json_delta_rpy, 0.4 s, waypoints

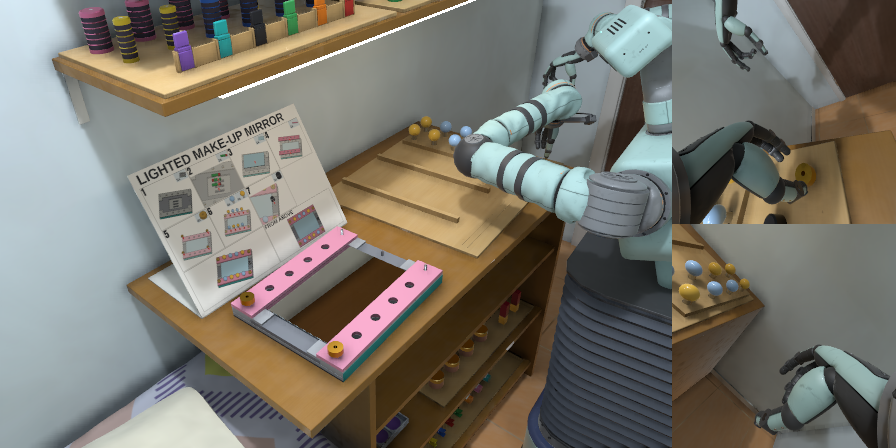R 467 -427 137, 0 1 -100, 100 -9 0, 34, tips 15 6 105, 18 73 105, 4 32 88. L 405 -201 55, 0 0 -100, -58 82 0, 38, tips 13 -14 104, 17 -64 105, 3 -65 105. Base. Camera -22 1177 754, 53 -64 -56, -79 -62 -5

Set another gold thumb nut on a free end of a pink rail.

{"right": {"position": {"x": 0.0, "y": 0.1, "z": 0.0}, "thumb": {"thumb_x": 0.1, "thumb_y": 0.1, "thumb_z": 0.0}, "index": {"index_x": -0.2, "index_y": -0.7, "index_z": 0.1}, "middle": {"middle_x": 0.2, "middle_y": -0.3, "middle_z": 0.1}}, "left": {"position": {"x": -0.8, "y": -0.2, "z": -34.0}, "thumb": {"thumb_x": 0.2, "thumb_y": -0.1, "thumb_z": 0.0}, "index": {"index_x": 0.0, "index_y": -0.1, "index_z": 0.0}, "middle": {"middle_x": 0.0, "middle_y": 0.4, "middle_z": -0.1}}, "base": {"forward": 0.0, "left": -0.1, "turn_left": 0.0}}
